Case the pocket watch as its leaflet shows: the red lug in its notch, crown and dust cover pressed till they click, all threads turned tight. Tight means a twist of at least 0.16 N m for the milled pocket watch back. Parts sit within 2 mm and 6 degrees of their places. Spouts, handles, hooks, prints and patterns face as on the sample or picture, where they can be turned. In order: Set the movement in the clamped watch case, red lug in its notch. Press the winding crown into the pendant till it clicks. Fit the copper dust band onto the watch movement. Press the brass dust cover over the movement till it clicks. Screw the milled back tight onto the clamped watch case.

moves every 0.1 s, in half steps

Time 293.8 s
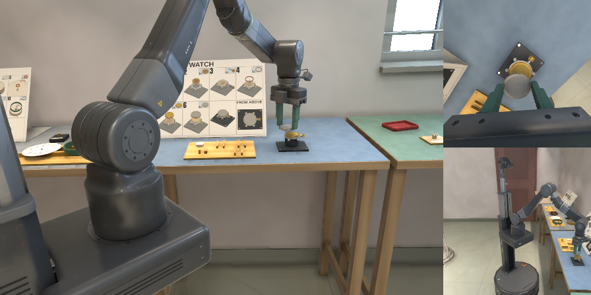C521 R551581509500600500564501423052e495469457

R521518503
hold
R500502500
hold
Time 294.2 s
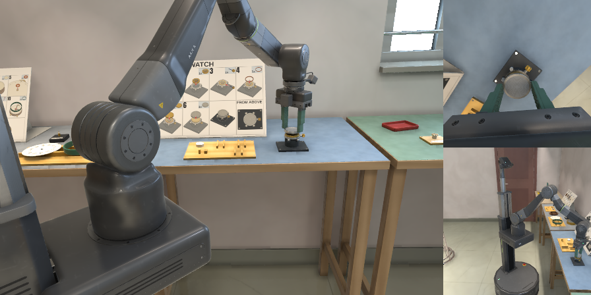C521 R554583510500600501564500424052e497472458

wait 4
R497498499
hold
hold
hold
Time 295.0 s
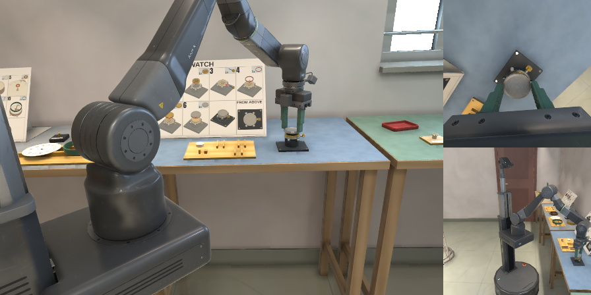C521 R554583510500600501564500424052e497472459

R500504496
R500510496
R501512497
R499508498
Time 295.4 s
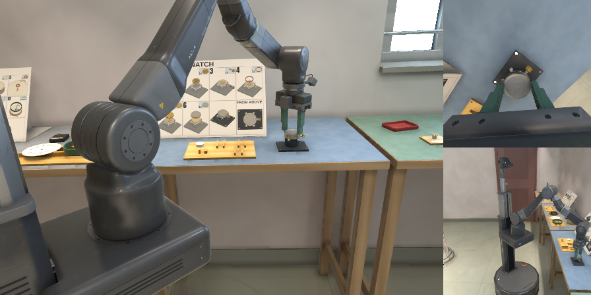C521 R554585510500600501564500424052e497473459

R499506498
R499504498
R499502498
hold
hold
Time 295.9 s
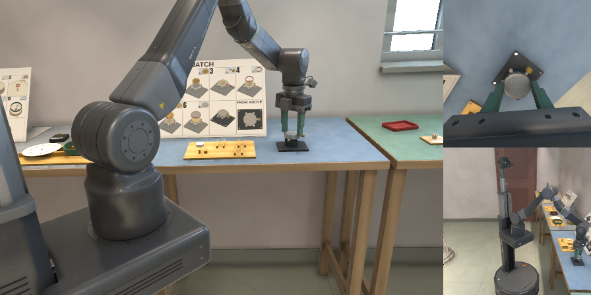C521 R554586510500600501564500423052e497473460

R499500498500516500500
R499500498500536500500
R499500498500568500500
R499500498500594500500
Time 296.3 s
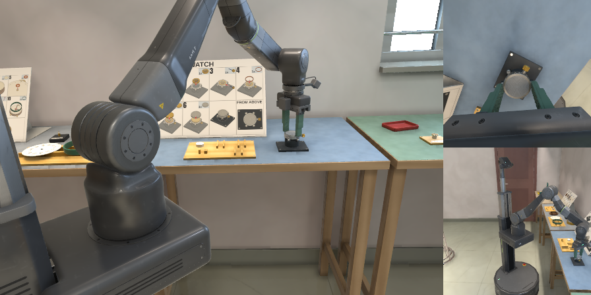C521 R554586510500600500541500409052e497473460

R499500498500606500500
R499500498500610500500
R499500498500610500500
R499500498501610502500
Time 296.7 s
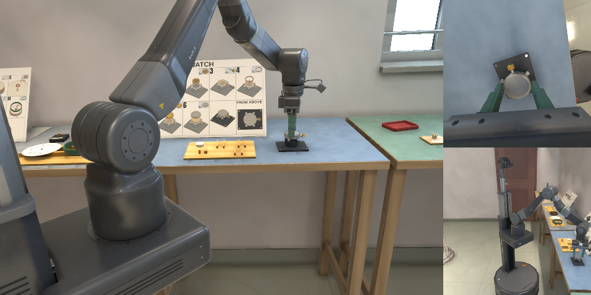C521 R554586510501600500474500404052e497473460

R499500498501610502500
R499500498500610500500
R498500497500610500500
R498500497500610500500
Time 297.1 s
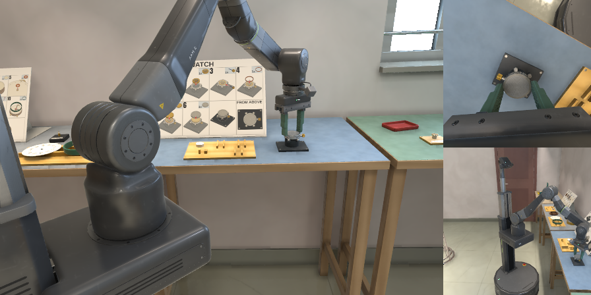C521 R554587510500600500412501452052e497473460

R498500497500610500500
R498500497501610502500
R498500497501610502500
R498500497500610500500
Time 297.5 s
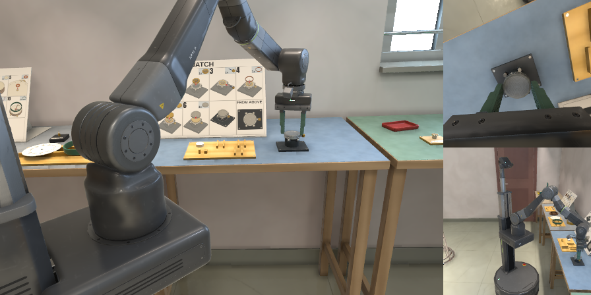C521 R554587510500600501409500541052e497473460

R498500497500610500500
R498500497501610502500
R496500498501610502500
R496500498499610503500
